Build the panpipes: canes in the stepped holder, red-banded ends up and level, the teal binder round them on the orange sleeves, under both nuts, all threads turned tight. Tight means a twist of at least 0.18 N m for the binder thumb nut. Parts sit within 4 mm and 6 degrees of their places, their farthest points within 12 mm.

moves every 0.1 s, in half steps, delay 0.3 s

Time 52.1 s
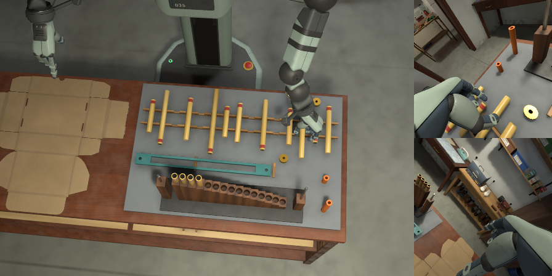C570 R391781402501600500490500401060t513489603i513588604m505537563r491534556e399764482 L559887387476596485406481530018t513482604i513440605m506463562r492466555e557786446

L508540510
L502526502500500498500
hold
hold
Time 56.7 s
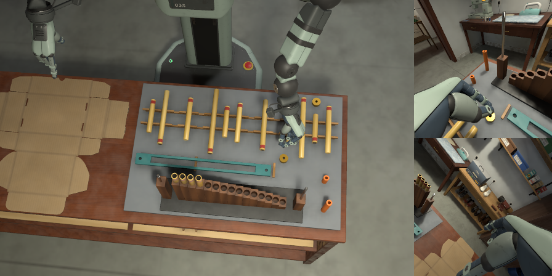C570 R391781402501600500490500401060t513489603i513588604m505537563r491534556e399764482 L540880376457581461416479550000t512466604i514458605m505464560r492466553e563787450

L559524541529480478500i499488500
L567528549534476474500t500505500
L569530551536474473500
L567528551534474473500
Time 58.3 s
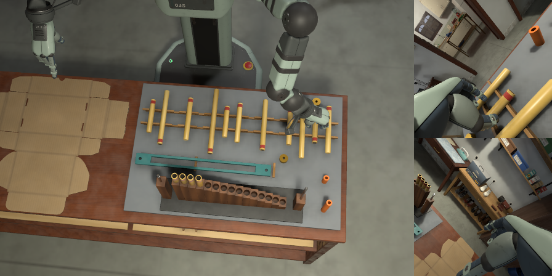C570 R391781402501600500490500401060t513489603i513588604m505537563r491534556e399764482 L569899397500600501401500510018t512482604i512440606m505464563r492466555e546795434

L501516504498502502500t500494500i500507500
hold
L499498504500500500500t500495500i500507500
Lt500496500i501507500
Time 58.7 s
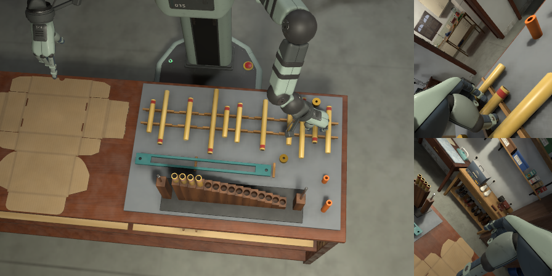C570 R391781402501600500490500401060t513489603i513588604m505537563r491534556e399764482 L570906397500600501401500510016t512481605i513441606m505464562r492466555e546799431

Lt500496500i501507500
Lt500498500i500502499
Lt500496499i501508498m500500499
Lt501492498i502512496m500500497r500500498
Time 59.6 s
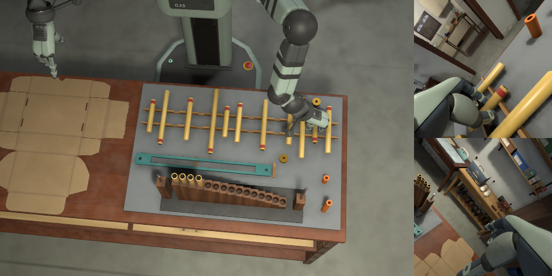C570 R391781402501600500490500401060t513489603i513588604m505537563r491534556e399764482 L570906398500600501401500511006t513475605i513449606m505463560r492466554e546799431

L473452484485512513500
L456452468473520521500m500500497r500500498
L439452459466526527500
L426450452463528529500i501509497m500500498r500499498
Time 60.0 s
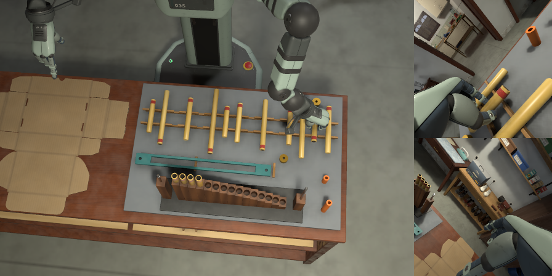C570 R391781402501600500490500401060t513489603i513588604m505537563r491534556e399764482 L568899396498600498401498513006t513476604i513450606m505463557r492466551e547794435

L419450446461528531500e545492538
L414450445459526530500e545504530
L411450446459526530500m500499499r500499498e539510520
L409448448459526530500e534518511
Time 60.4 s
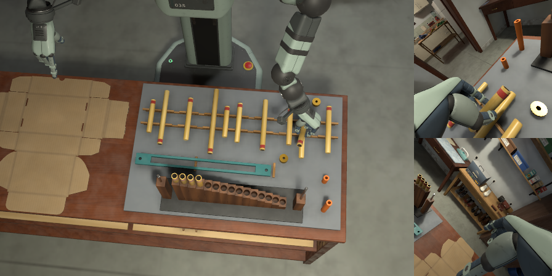C570 R391781402501600500490500401060t513489603i513588604m505537563r491534556e399764482 L555889387477595478407485532006t512476604i513451606m505463554r492466549e555786445

L407446448458526532500e530524502
L406446452458524532500e522532490
L406446453459522530500e516536481
L406444453459520530500
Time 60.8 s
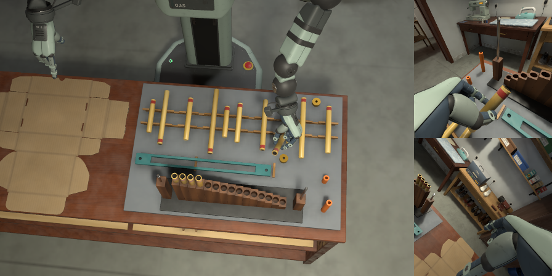C570 R391781402501600500490500401060t513489603i513588604m505537563r491534556e399765482 L534877374451576458420479556007t512476604i513451606m505462553r492464547e564788450

L407446456459520530500
L412448461459518530500
L418452464459516528500
L423460465462514527500
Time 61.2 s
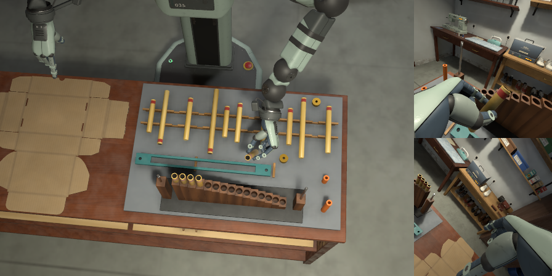C570 R391781402501600500490500401060t513489603i513588604m505537563r491534556e399764482 L513864362428547449436483575007t512476604i513451606m505462553r492464547e567795447

L434468466466510526500
L448482466475508519500
L462494465485504511500
L474502468
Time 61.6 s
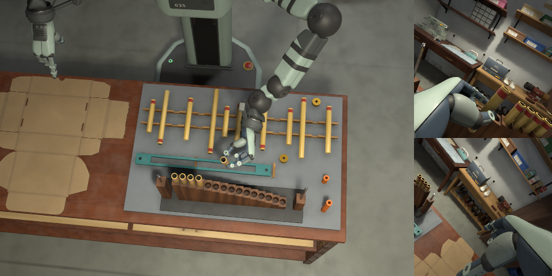C570 R391781402501600500490500401060t513489603i513588604m505537563r491534556e399764482 L494853353415515449448495585007t512476604i513451606m505462553r492464547e562804437

L483504472
L491504484
L499500496500500502500
L502498502
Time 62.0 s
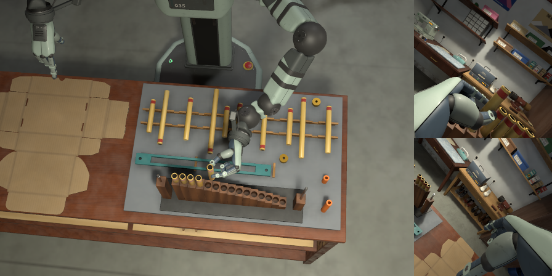C570 R391781402501600500490500401060t513489603i513588604m505537563r491534556e399764482 L485850345413501451451501587007t512476604i513451606m505462553r492464547e554812429

hold
Lt502490497m500500499
hold
hold
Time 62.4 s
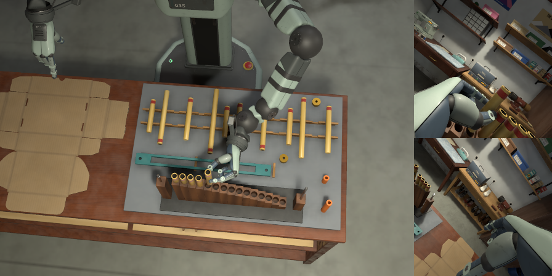C570 R391781402501600500490500401060t513489603i513588604m505537563r491534556e399764482 L484851343413500451451500587007t512476604i513451606m505462553r492464547e552813428

L499498504
hold
hold
L502498502
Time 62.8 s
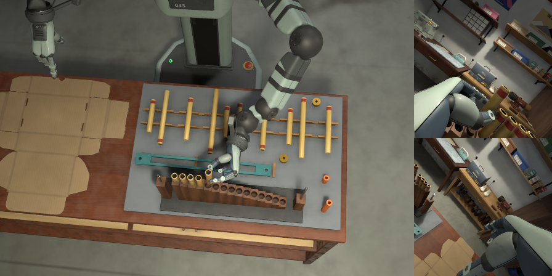C570 R391781402501600500490500401060t513489603i513588604m505537563r491534556e399764482 L484851343413500451451500587007t513476604i513451606m505462552r492464547e552813428

hold
L498500500500500498500
L495502495
L493504494498500498500
L495506495
L496506497500500498500
L498508502
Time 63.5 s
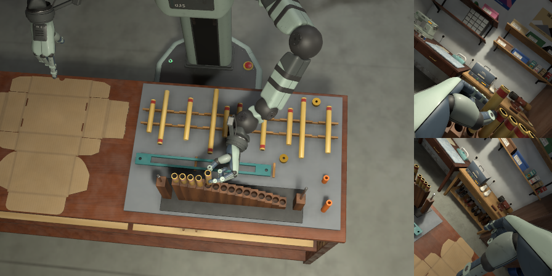C570 R391781402501600500490500401060t513489603i513588604m505537563r491534556e399764482 L484851342413501451451501587007t513476604i513451606m505462552r492464547e551813428

L500510502
L502512502
L502510502
hold
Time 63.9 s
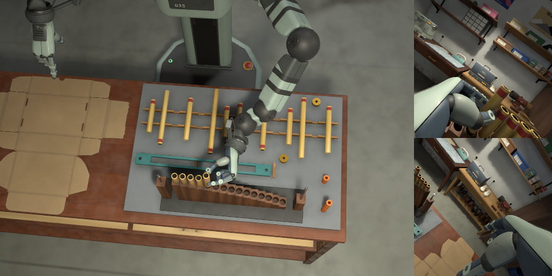C570 R391781402501600500490500401060t513489603i513588604m505537563r491534556e399764482 L483853341413502451451501587007t513476604i513451606m505462552r492464547e550814427

hold
hold
L500508502
L500520502
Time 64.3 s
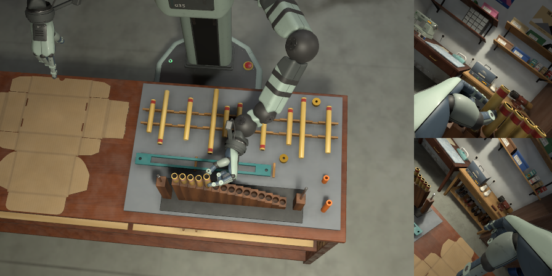C570 R391781402501600500490500401060t513489603i513588604m505537563r491534556e399764482 L483856341413502451451501587007t513476604i513451606m505462552r492464547e549816426

L500524502
L500522502t501492498i501506498
Lt500497499i500502499
Lt500501500i500499500
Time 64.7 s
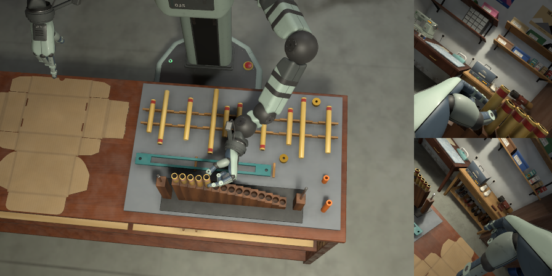C570 R391781402501600500490500401060t513489603i513588604m505537563r491534556e399764482 L483858341413502451451501587007t513476604i513451606m505462552r492464547e549817426

L501498504
Lt500501500
Lt500501500i500499500
Lt500503500i499497500
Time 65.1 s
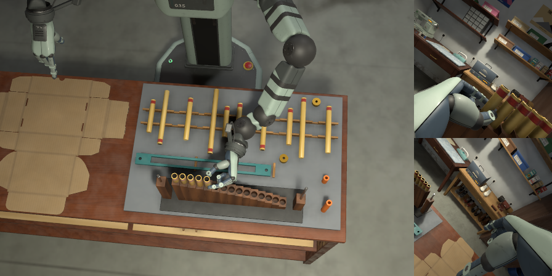C570 R391781402501600500490500401060t513489603i513588604m505537563r491534556e399764482 L483861341413502451451501587008t513477604i513449606m505462552r492464547e548819425

Lt500506500i499493499m500501502r500501502
Lt500504500m500501504r500501504
Lt500502500i500495500m500501507r500500505
L502498502r500501505
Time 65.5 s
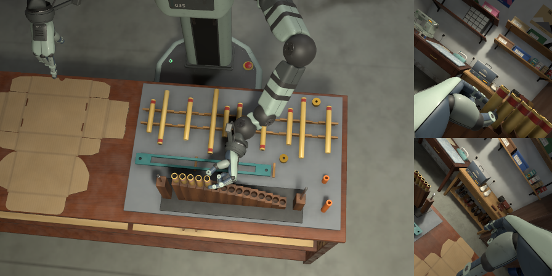C570 R391781402501600500490500401060t513489603i513588604m505537563r491534556e399764482 L483861341413502451451501587011t513478604i513448606m505462552r492464547e548819425

L516496512t500501500i500497500m500500503r500501504
L532496521498502498500t500500501m500500502r500501503
L535498528494510489500t500500501i500499500m500500502r500500502
L527500534491518476500t500499500
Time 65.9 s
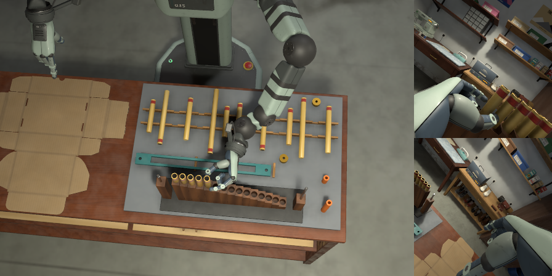C570 R391781402501600500490500401060t513489603i513588604m505537563r491534556e399764482 L483861341413502451451501587017t513482604i512441605m505464558r492465552e548819425

L516506538487524465500m500500502r500500501
L507510542484530460500
L504514548482534457500
L502516549482534457500
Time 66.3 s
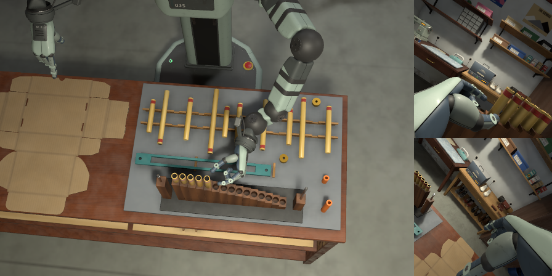C570 R391781402501600500490500401060t513489603i513588604m505537563r491534556e399764482 L489861347410509457458509590018t513482605i512439605m505464561r492466555e553816428

L499518551482534459500
L499520553482536461500
L499520555482536461500
L496522556480536461500
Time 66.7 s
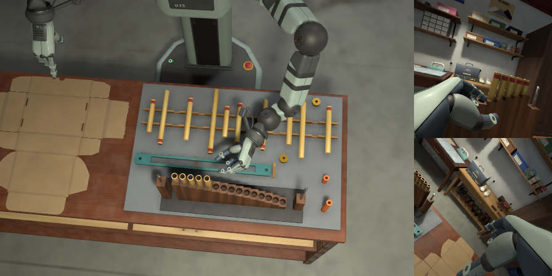C570 R391781402501600500490500401060t513489603i513588604m505537563r491534556e399764482 L491865357409533476486530595017t513482604i513439605m505464562r492466555e555811430

L496522556480538461500
L499524555482538461500
L499524555481538463500
L499524555481540465500
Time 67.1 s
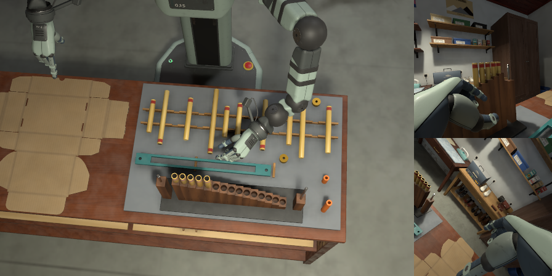C570 R391781402501600500490500401060t513489603i513588604m505537563r491534556e399764482 L491871369418557493522542588017t513482604i513439605m505464562r492466555e553806431

L499524555481540465500
L499524555483540466500
L501524553483542466500
L501524551483542466500
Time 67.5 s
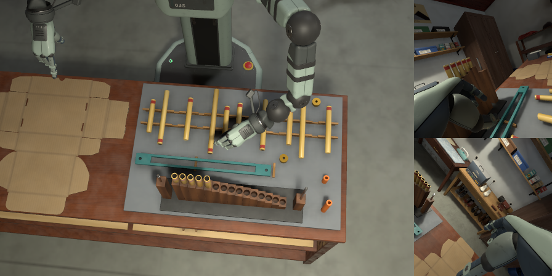C570 R391781402501600500490500401060t513489603i513588604m505537563r491534556e399764482 L491877381438578505558542569017t513482604i513439605m505464562r492466555e548800431

L502524549483542466500
L502524547482544468500
L503526546484544468500
L503526542486544468500
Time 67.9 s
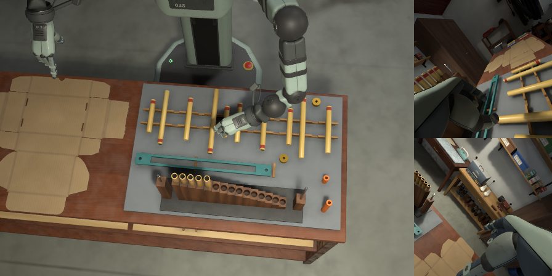C570 R391781402501600500490500401060t513489603i513588604m505537563r491534556e399764482 L492883393462592509586531541017t513482604i513439605m505464562r492466555e538794432

L505530536485542472500
L504534529487536477500
L503538517493520486500
L501536506
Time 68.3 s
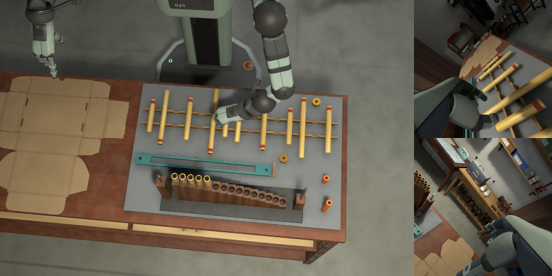C570 R391781402501600500490500401060t513489603i513588604m505537563r491534556e399764482 L494889402488599505599511507017t513482604i513439605m505464562r492466555e524790433

L502522502
L502506500500500500500
hold
hold
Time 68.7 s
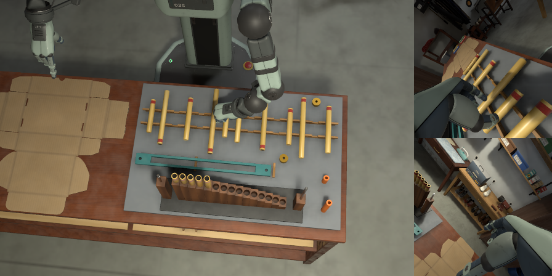C570 R391781402501600500490500401060t513489603i513588604m505537563r491534556e399764482 L494897406500600500599500490017t513482604i513439605m505464562r492466555e516793432

L502514502
L502528502
L502532500
L504528501t500498500i500502500
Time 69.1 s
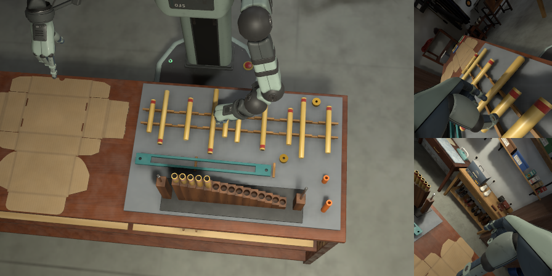C570 R391781402501600500490500401060t513489603i513588604m505537563r491534556e399764482 L495898406500600500599500489017t513482604i513439605m505464562r492466555e516793431

L504516503t500495500i500506500
hold
Lt500495500i500506500
Lt500496500i501506500
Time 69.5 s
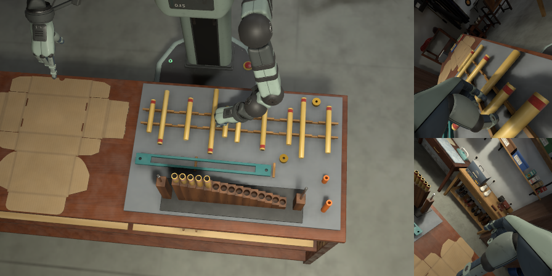C570 R391781402501600500490500401060t513489603i513588604m505537563r491534556e399764482 L495905406500600500599500490017t513481604i513439605m505464562r492466555e517798428

Lt500496500i501506500
Lt500496500i501506500
Lt500498499i500504499
Lt500494498i501508497m500500499r500500499
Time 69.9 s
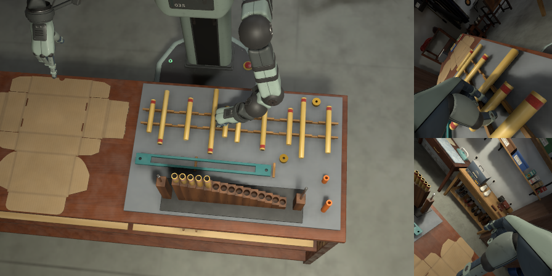C570 R391781402501600500490500401060t513489603i513588604m505537563r491534556e399764482 L495905406500600500599500490008t513476605i513446606m505464562r492466555e517799428

Lt500491497i501510496m500500497r500500497
L502498502
L502480502t501490498i502510497m500500497
L500462500500498502500m500500497r500500498
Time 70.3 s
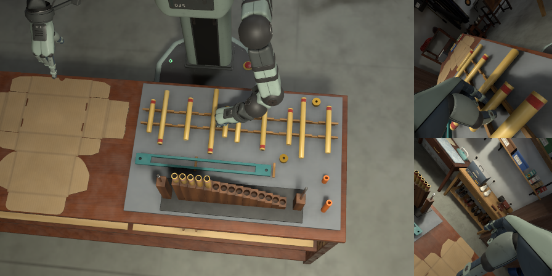C570 R391781402501600500490500401060t513489603i513588604m505537563r491534556e399764482 L495905406500600500599500490006t513475604i513448606m505464562r492466555e517799428

L499456494504488509500r500500498
L499456485511476517500i501510497m500500497r500500498
L499458473515464524500
L499460467519458528500t501491497m500500497r500500498
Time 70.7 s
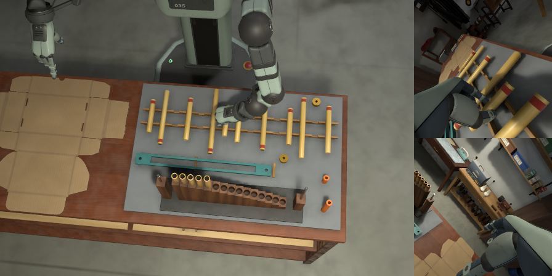C570 R391781402501600500490500401060t513489603i513588604m505537563r491534556e399764482 L495901406500600500600500490005t513474605i514449606m506463558r492466552e517796430

L500458463518456530500
L500458461518456532500
L498458459517456534500m500499499r500499498
L499458457520456533500
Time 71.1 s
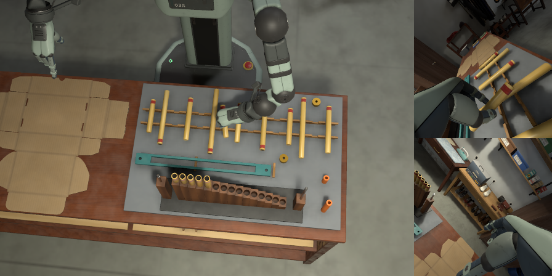C570 R391781402501600500490500401060t513489603i513588604m505537563r491534556e399764482 L494892401482598508597516516005t513474605i513449606m506463555r492466550e529794431

L500458453521458535500
L500460453521460535500
L502460453521460535500m500500499r500499499
L502458451521460537500
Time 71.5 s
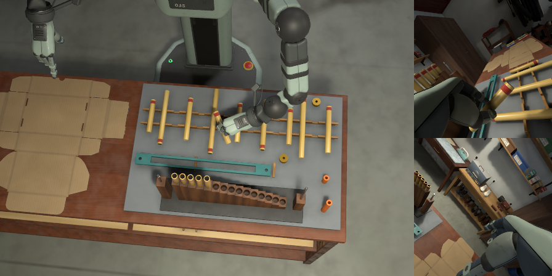C570 R391781402501600500490500401060t513489603i513588604m505537563r491534556e399764482 L493883391455589512580534550006t513474604i513449606m506463553r492465548e542797432

L504458452521462537500
L504460452523464538500
L504460452522464539500
L504460452522464539500
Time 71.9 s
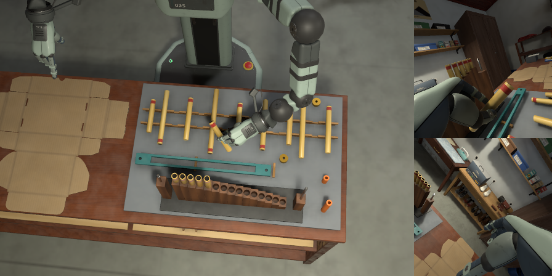C570 R391781402501600500490500401060t513489603i513588604m505537563r491534556e399764482 L492873380430571507550541576006t513474604i513449606m506462553r492464547e552801433

L504464452522464539500
L504464454522466541500
L504466454522468541500
L503468456522468541500
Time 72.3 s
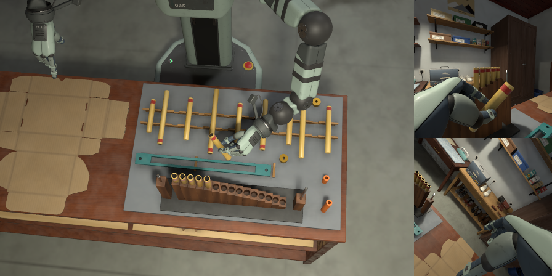C570 R391781402501600500490500401060t513489603i513588604m505537563r491534556e399764482 L493864368412547496515535592006t513474604i513449606m506462552r492464547e557805434

L501472457520468543500
L498478461520470541500
L494488460514478530500
L488498461508488518500
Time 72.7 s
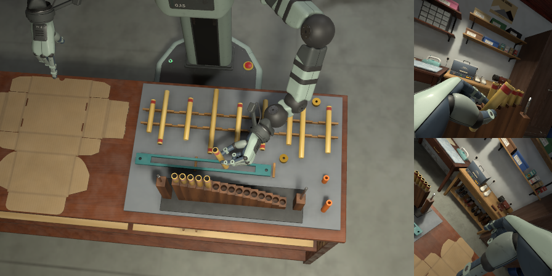C570 R391781402501600500490500401060t513489603i513588604m505537563r491534556e399764482 L493856357405520478482518597006t513474604i513449606m506462552r492464547e559809433

L483504464
L484506470
L491504484500498500500
hold
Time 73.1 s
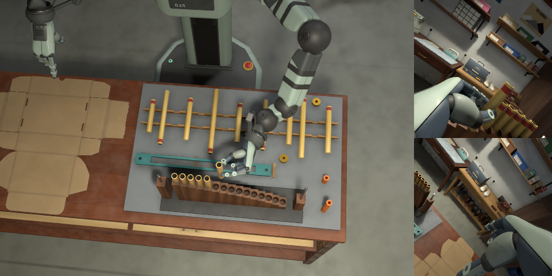C570 R391781402501600500490500401060t513489603i513588604m505537563r491534556e399764482 L492853347407501464464501593006t513474604i513449606m506462552r492464547e557812430

hold
hold
L498500500
L495502497
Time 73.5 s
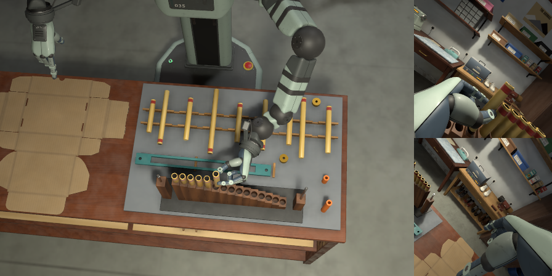C570 R391781402501600500490500401060t513489603i513588604m505537563r491534556e399764482 L490854342407500463463500593006t513474604i513449606m506462552r492464547e554815428

L493502496
L495502497502500500500
L498506502
L499508504
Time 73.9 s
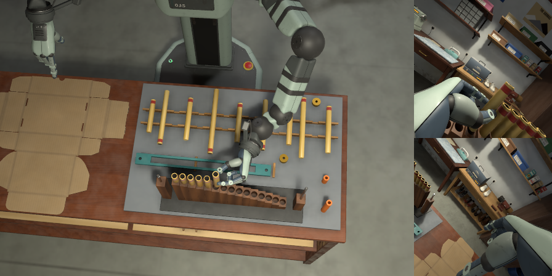C570 R391781402501600500490500401060t513489603i513588604m505537563r491534556e399764482 L490854342407500463463500593006t513474604i513449606m506462552r492464547e553815428

L502510502
L502512502
L500508502
hold
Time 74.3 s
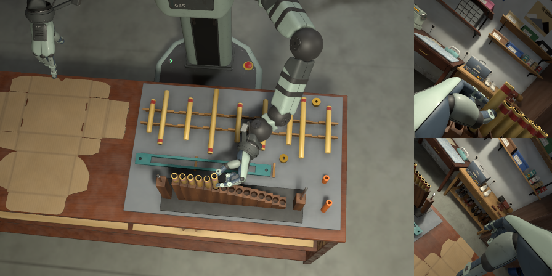C570 R391781402501600500490500401060t513489603i513588604m505537563r491534556e399764482 L489856341407501463463499593006t513474604i513449606m506462552r492464547e552816427

hold
hold
L502508502
L500520502
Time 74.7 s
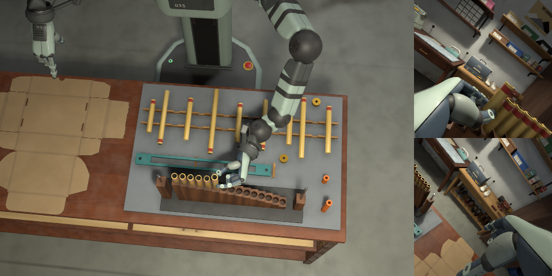C570 R391781402501600500490500401060t513489603i513588604m505537563r491534556e399764482 L489858341407501463463499593006t513474604i513449606m506462552r492464547e552817427

L500526502
L500522502500500502500t501493498i501507498
Lt500498499i500503499
Lt500501500i500499500
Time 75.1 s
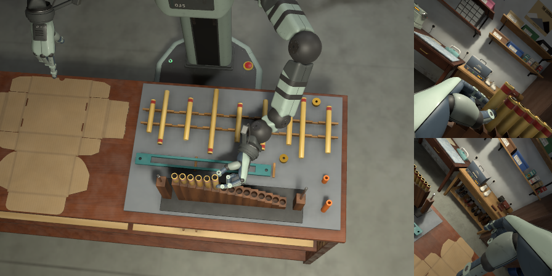C570 R391781402501600500490500401060t513489603i513588604m505537563r491534556e399764482 L489860341407501463463499593006t513474604i513449606m506462552r492464547e551819426

L500498502
Li500499500
Lt500501500i500499500
Lt500503500i500497500
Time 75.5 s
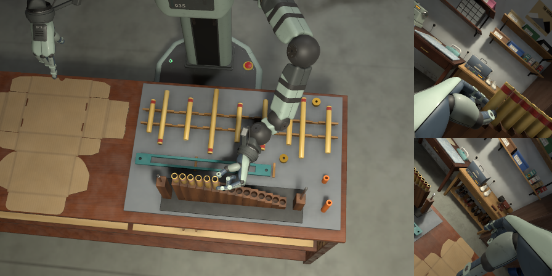C570 R391781402501600500490500401060t513489603i513588604m505537563r491534556e399764482 L489863341407500463463499593007t513475604i513448606m506462552r492464547e551822426

Lt500506500i500494500m500501502r500501502
Lt500504500m500501505r500502505
Lt500502500r500502505
Li500499500m500500505r500501505
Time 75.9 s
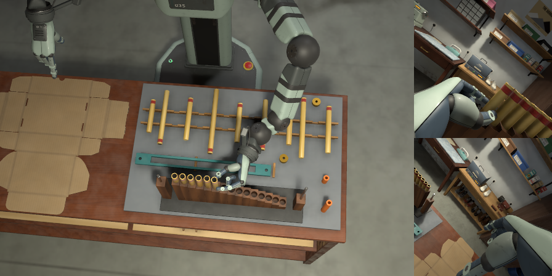C570 R391781402501600500490500401060t513489603i513588604m505537563r491534556e399764482 L489863341407500463463499593010t513477604i513446606m506462552r492464547e551822426

Lm500500505r500500504
L503498505m500500505r500500503
L520496510t500502500i500498500m500500503r500500502
L535494520498502498500
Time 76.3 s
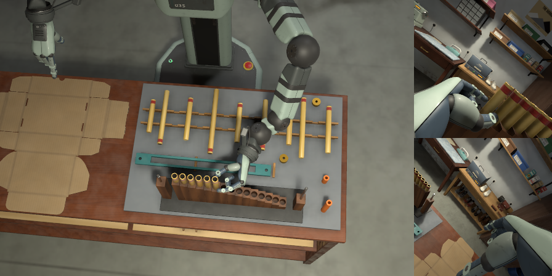C570 R391781402501600500490500401060t513489603i513588604m505537563r491534556e399764482 L489863341407500463463499593016t513480604i513441606m506464557r492466552e551822426

L527496534495510487500
L510500547489520473500
L486504554485528464500
L465510560482536459500
